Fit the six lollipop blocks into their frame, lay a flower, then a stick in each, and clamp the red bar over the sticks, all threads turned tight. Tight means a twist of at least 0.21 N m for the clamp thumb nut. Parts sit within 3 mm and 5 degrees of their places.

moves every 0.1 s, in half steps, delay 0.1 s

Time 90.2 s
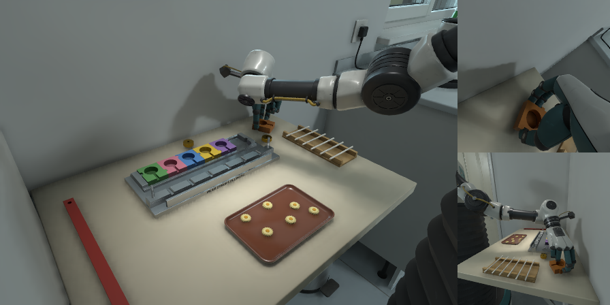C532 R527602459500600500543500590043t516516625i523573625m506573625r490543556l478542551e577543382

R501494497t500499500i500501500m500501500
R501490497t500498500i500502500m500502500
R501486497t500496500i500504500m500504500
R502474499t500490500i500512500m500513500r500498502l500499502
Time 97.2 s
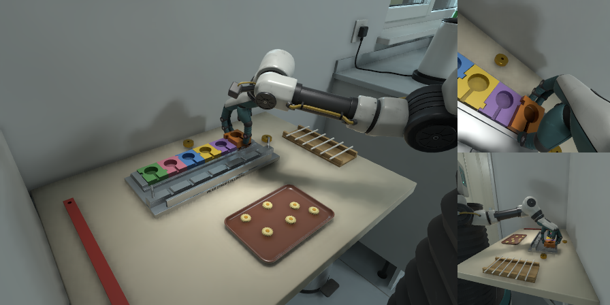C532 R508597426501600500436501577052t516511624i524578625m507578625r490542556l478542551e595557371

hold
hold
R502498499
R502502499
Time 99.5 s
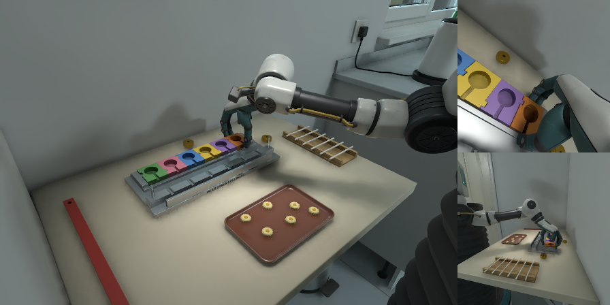C532 R508598426501600500436501577063t516506625i524583625m506583625r490542557l478542552e595557371

R502450499t499498500i500506500m500506500r500499506l500499504
R501450497r500500504
R501466497r500499503l501497504
R501484497t500501500r500500502l501498503
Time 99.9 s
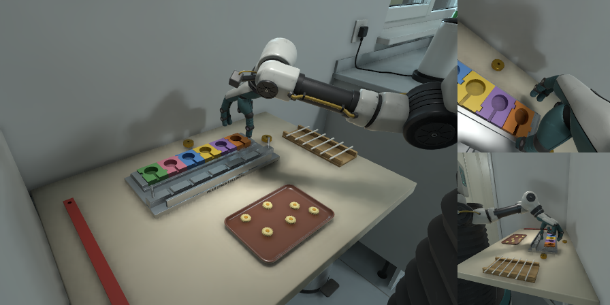C532 R508589426501600500436500577071t515503624i524590625m507589625r490540562l478540556e595556373

Rr500500502l501499503
Rr500500502
hold
Rt500499500i499502500m499495499r500500501
Rt500494500i496508500m498478491
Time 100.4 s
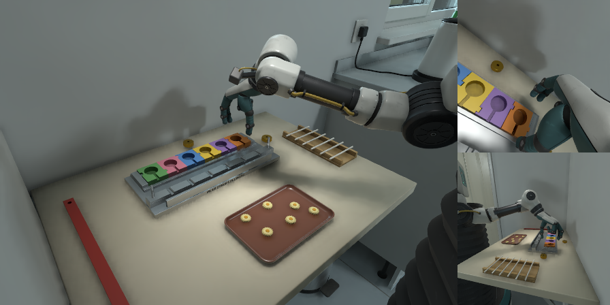C532 R508589426501600500436501577070t515504624i524590625m506588625r490539565l479539559e595556373

Rt500488500i494513500m499459469
Rt500486499i494512499m501462455r500501501
Rt500490498i495507498m502480462l500500501
Ri497503499m501495480
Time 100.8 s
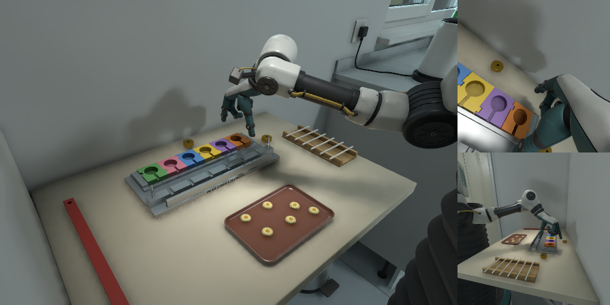C532 R508589426501600500436501577070t515489624i517604624m506544581r490540566l479539559e595556373

Rm500499493
hold
Rm500500499
R501496497t500506501i500497501
R503482485500490500500t500516501i500488502
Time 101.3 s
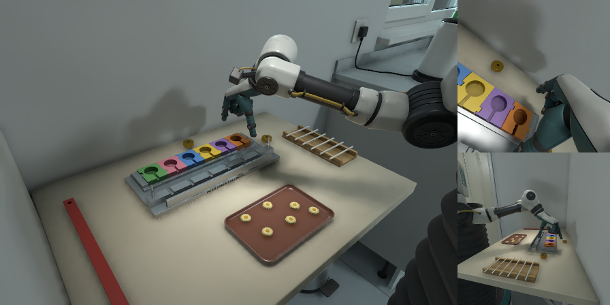C532 R508589426501600500436501577071t515488623i515605624m506543574r490540566l479539560e595556373

R508464467500478500500t500516498i500488501
R516466438500458500500t500513494i500491500
R522482410500440500500t501512486i500496497
R525494395500430500500t501511486i500493489
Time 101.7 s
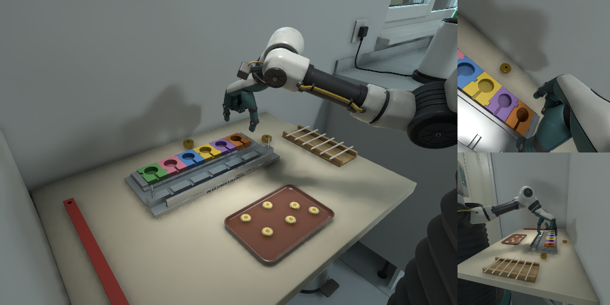C532 R510584417501600500422501562045t515507620i515590626m506544574r490540566l479539560e602557373

R526496393500428500500t501512489i500489482
R525498395498426501500t501510495i501490485
R525498393498426501500i501490492
R524500396497428499500t500502499i499500500
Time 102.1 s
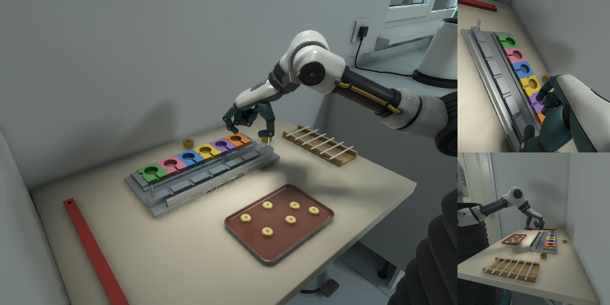C532 R515584396500600501401500516024t517521607i516577609m506544574r490540566l479539560e612559370

R523506399497430499500t500505498i500497498m500500499r500500499l500500498
R521516404497434499500t499500500i501495499m500500501r500499500l501500500
R520524411497440499500t500500501m500500501r500500501
R517542424497448499500t500498500i500499500m500500501r500500501l500500501
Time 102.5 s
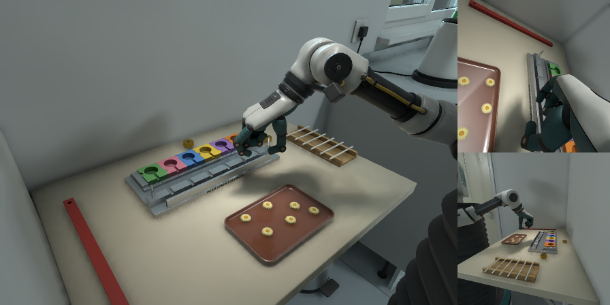C532 R520586376500600501405501469018t516524606i517572607m506544574r490540566l479539559e614562364

R514558439498460501500t501505499i501496499m500500497r500501498l500501498
R508566462498476501500t500499500i500499500m500500499r500500499l500500499
R503566483t500502499i500495499m500500498r500500498l500500499
R500546496t500498501i500501501m500500501r500500501l500500501
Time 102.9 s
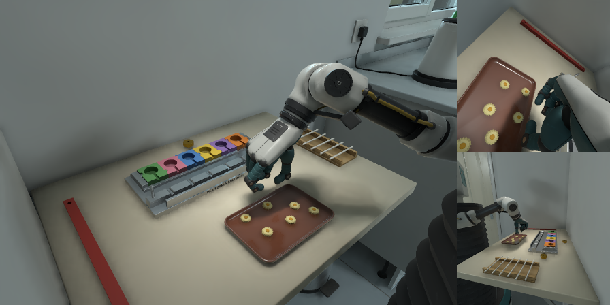C532 R522598366500600500416500446016t517525606i517569607m506544573r490540565l479539559e615564356

R500518500500500500500i500502501l500500501
hold
R499496498t500499500m500500501
R499498498t500504500i500496500
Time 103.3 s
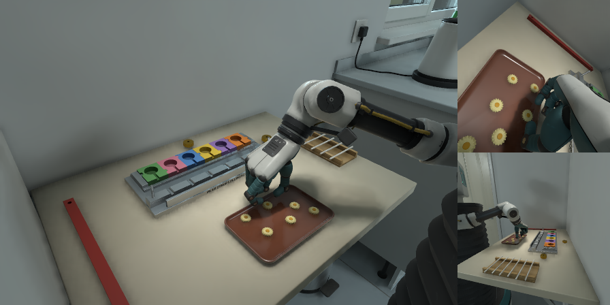C532 R522603366500600500416500446018t517524607i517570608m506544574r490540566l479539559e615564355

R499512498t500505500i500495500
R499526498i500495500
R501524497i501495500
R499510498i501495500
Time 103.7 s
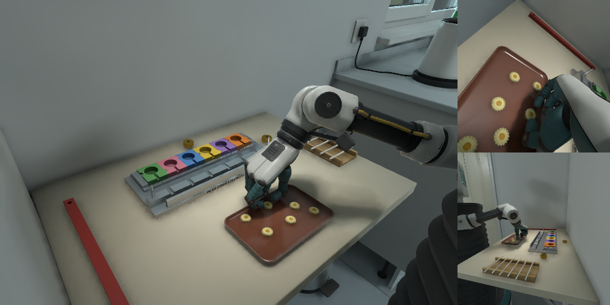C532 R522607366500600500416500446010t517529607i518564608m506543574r490540566l479539560e615564354

Rt501502500i501495500
Rt500503500i500495500
Rt500501500i500497500
Rt500500499i500498499m500500499r500500499l500500499
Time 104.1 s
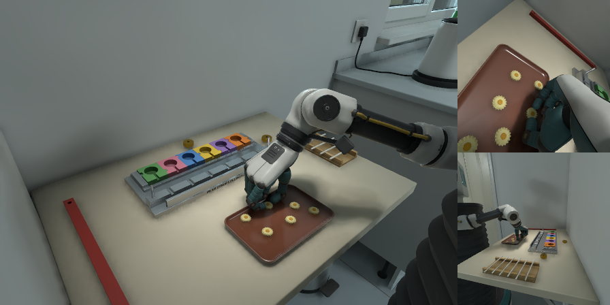C532 R522607366500600500416500446007t517530607i518560609m506543574r490540566l479539560e615564354

Rm500500497r500500498l500500498
Rt501503499i501497499r500500497l501500497
Rm500500497
Rr500500498l500501498
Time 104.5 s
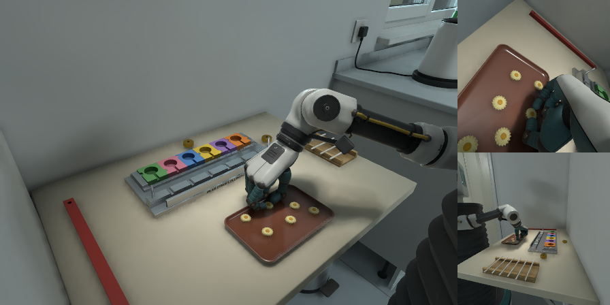C532 R522607366500600500416500446006t518531607i519560608m506544571r490540563l479539557e615564354

R501498497t500502499m500500498
R499494498
R499474498
R496450500
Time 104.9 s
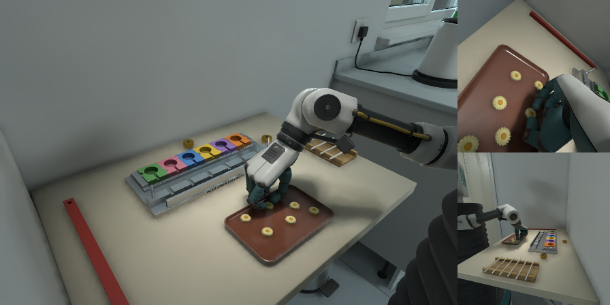C532 R522605366500600500416500446005t518532607i519560608m506544569r490540562l478540556e615564355

R484434513500506500500
R469432527500512500500
R447440547500520500500
R431454562500528500500
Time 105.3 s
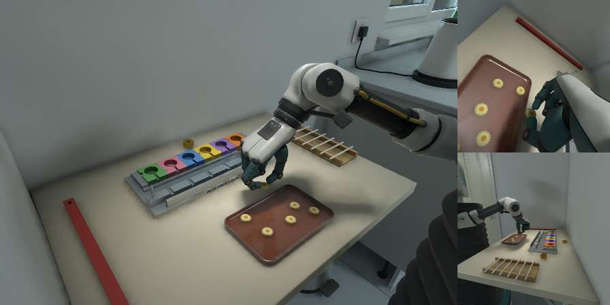C532 R516592371500600500412500453005t518532607i519559608m506544569r490540562l478540556e609563361

R418468573500532500500
R410476579502536499500
R407480583502538499500
R404482585501538502500
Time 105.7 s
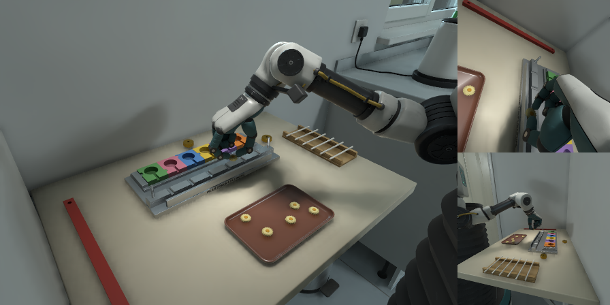C532 R499587387501600499403501476005t518532607i519559608m506544569r490540562l478540556e592558367

R405484586501538502500
R407484585503538501500
R420486572503534501500
R439488553503526501500
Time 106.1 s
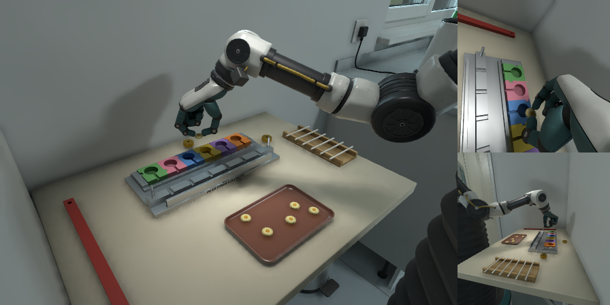C532 R480585405501600499400501501005t518532607i519559608m506544569r490540562l478540556e573548370

R466492531503516501500
R488494511
hold
hold
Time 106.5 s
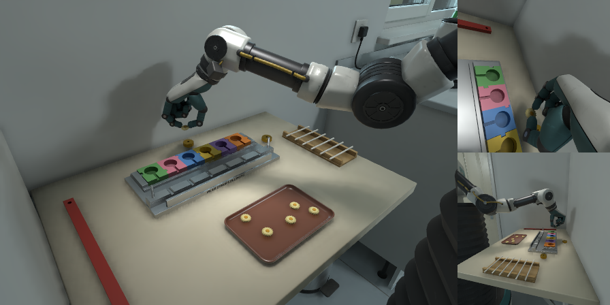C532 R475584409500600500400500509005t518532607i519559608m506544569r490540562l478540556e568545370

hold
B502502509
B505506524
B507510540
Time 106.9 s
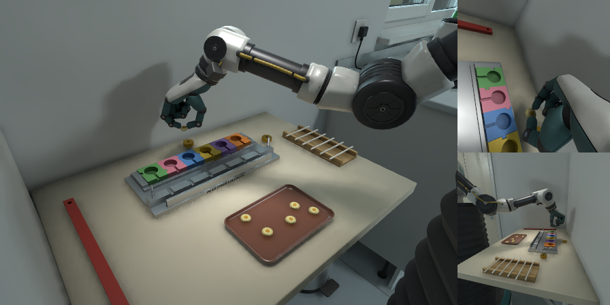C532 R472584405500600500400500506005t518532607i519559608m506544569r490540562l478540556e565545368

B508512545
B507510539
B504506522
hold
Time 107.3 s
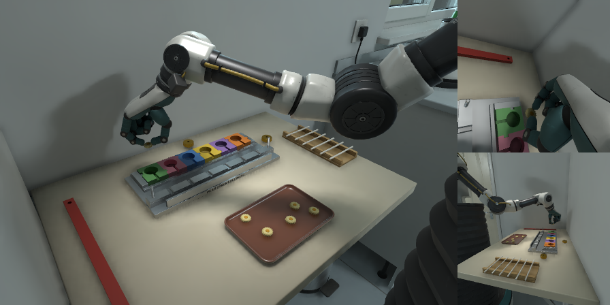C532 R455584385501600500400501495005t518532607i519559608m506544569r490540562l478540556e554545360

hold
hold
hold
hold
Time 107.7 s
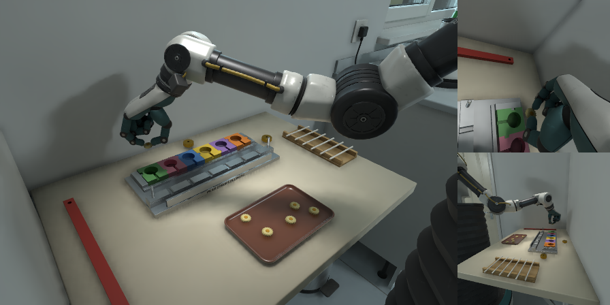C532 R458584388500600500400500495005t518532607i519559608m506544569r490540562l478540556e554545361

hold
hold
hold
hold
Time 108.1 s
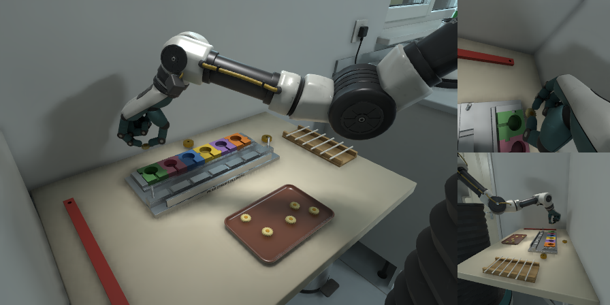C532 R457584387500600500400500495005t518532607i519559608m506544569r490540562l478540556e554545360

R504532501
R504566501
R504582499
R502564499
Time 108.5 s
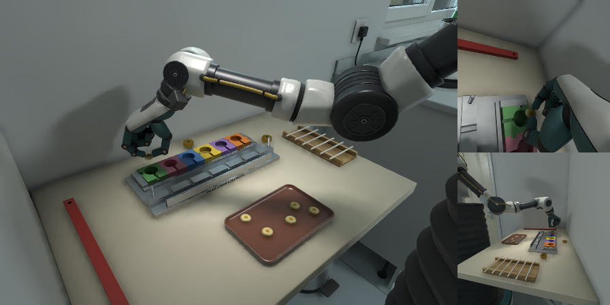C532 R457595387501600500400501495005t518532607i519559608m506544569r490540562l478540556e554545359

R502538499
R504512499501500502500
hold
hold
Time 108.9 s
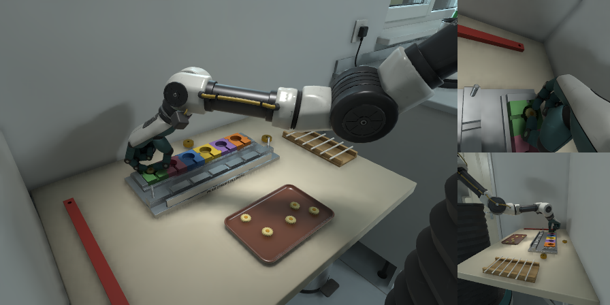C532 R457601387500600500400500495005t518532607i519559608m506544569r490540562l478540556e554546359

hold
hold
R500494500
hold
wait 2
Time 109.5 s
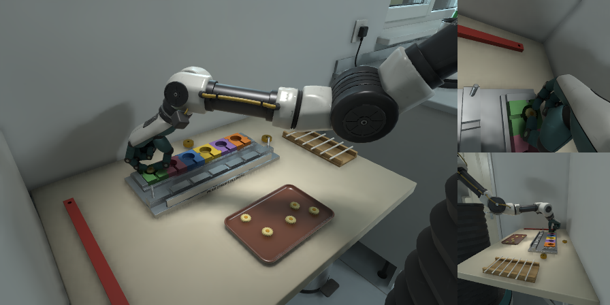C532 R457600388500600500400500495005t518532607i519559608m506544569r490540562l478540556e554546359

R501498496t499500500i500498499
Rt499500500i500499500
Rt500498500i500502500
Rt501496500i500505500
R503492497t500491501i499511500m500500501r500500501l500500501
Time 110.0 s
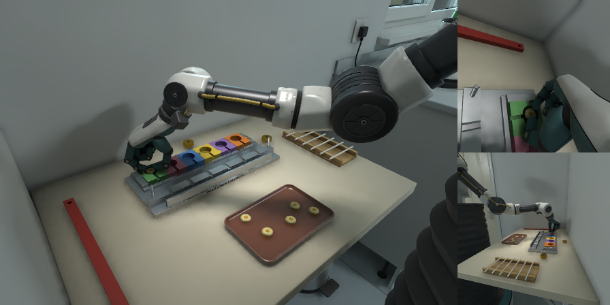C532 R457601387500600500400500495008t517530607i519561608m506544569r490540562l478540556e554545359

R503486497t500494501m500500503r500500502l500500502
R504478499t499497499m500500504l501499503
R502472499i499502499r500500502
R502478499i499500499m500500502r500500502l500500501
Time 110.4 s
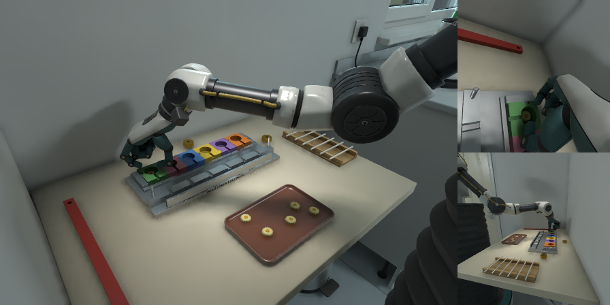C532 R457597387500600500400500495018t517524606i518570608m506543573r490540564l479539558e555546359

R501488497l500500501
hold
hold
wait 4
R505472496
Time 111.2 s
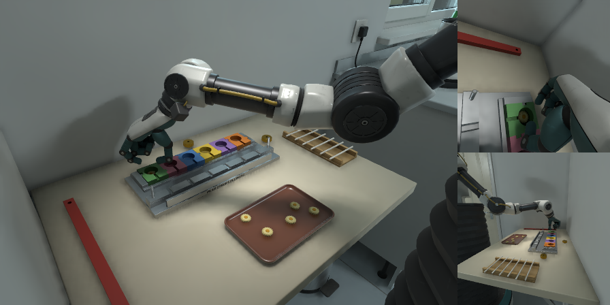C532 R457596387500600500400500495018t517524606i517570608m506543574r490540566l479539559e555546359

R510446492500498500500
R531438481500492500500
R558450465500484500500
R582466450500478500500
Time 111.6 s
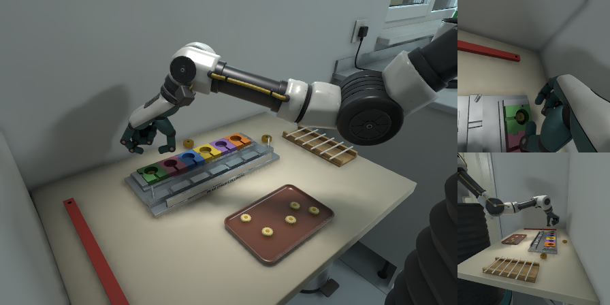C532 R463587384500600500401500490018t517524606i517570608m506543574r490540566l479539559e561550361

R597478443500472500500
R605490438499470498500
R608496435499468498500
R607504435497470499500
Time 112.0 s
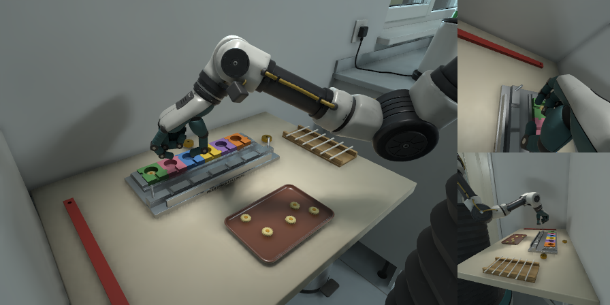C532 R483584372499600501404500470018t517524606i517570608m506543574r490540566l479539559e580558362

R605510438497470499500
R597520443499472498500
R590530447499474498500
R571548454499478498500
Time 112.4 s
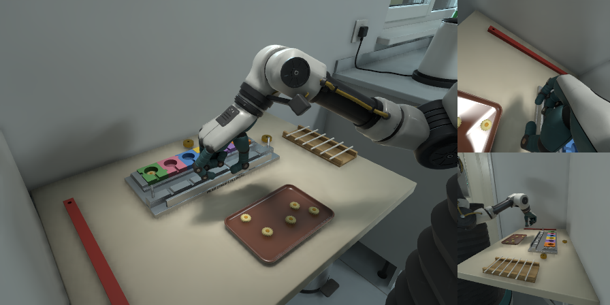C532 R504588360500600500412500452018t517524606i517570608m506543574r490540566l479539559e599561362

R552560467500484500500
R529566479
R510560492
R499538498
